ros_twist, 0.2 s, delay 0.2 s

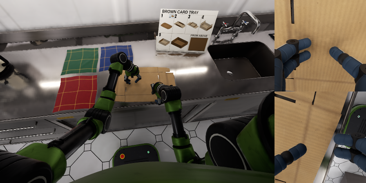R 443 -184 37, 13 3 -99, -96 -25 -13, 39, tips 0 -29 129, 12 27 131, -12 27 131. L 591 -50 30, 0 0 -100, -10 -99 0, 30, tips 0 24 145, 12 -23 147, -12 -23 147. Base. Camera 98 -10 773, 48 -7 -88, -15 -99 0

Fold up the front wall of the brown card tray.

right_twist: {linear: {x: 0.000, y: 0.000, z: 0.000}, angular: {x: 0.00, y: 0.00, z: 0.00}}
right_gripper: {position: 0.039}
right_thumb: {thumb_x: 0.000, thumb_y: 0.000, thumb_z: 0.000}
right_index: {index_x: 0.000, index_y: 0.000, index_z: 0.000}
right_middle: {middle_x: 0.000, middle_y: 0.000, middle_z: 0.000}
left_twist: {linear: {x: -0.002, y: -0.002, z: -0.014}, angular: {x: 0.00, y: 0.00, z: 0.00}}
left_gripper: {position: 0.030}
left_thumb: {thumb_x: 0.000, thumb_y: 0.000, thumb_z: 0.000}
left_index: {index_x: 0.000, index_y: 0.000, index_z: 0.000}
left_middle: {middle_x: 0.000, middle_y: 0.000, middle_z: 0.000}
cmd_vel: {linear: {x: 0.000, y: 0.000}, angular: {z: 0.00}}
